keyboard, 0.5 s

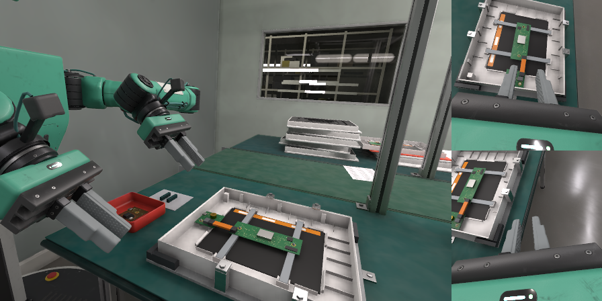R -135 182 256, 77 64 -6, -8 1 -100, 19. L -64 151 471, 69 65 -32, -43 0 -90, 31. Base. Camera 308, 1 25 97, 100 -5 0

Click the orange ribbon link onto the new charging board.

L> a4 r5 w3
